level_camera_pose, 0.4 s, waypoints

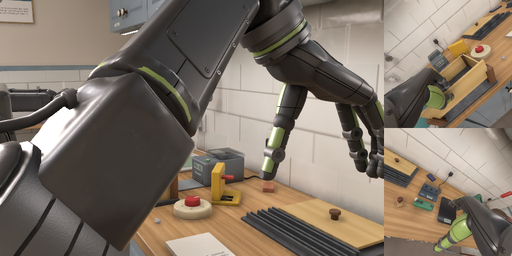R 139 113 400, -1 100 0, 98 1 20, 96, tips 15 -12 123, 21 106 124, 4 106 125, -13 107 122, -28 104 102. L -239 282 1117, 16 99 -2, -95 15 -27, 0, tips 16 -38 123, 21 -53 126, 3 -51 125, -13 -48 121, -27 -48 108. Base. Camera 406, 0 17 99, 100 1 0
R535528350499600500598501520096t500500500i500500500m500500500r500500500l500500500 L440571529516599498405515473000t500500500i500500500m500500500r500500500l500500500 B500500500

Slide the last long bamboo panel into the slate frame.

L440573529516599498405515473000t499464480i497525486m501507496r501504498
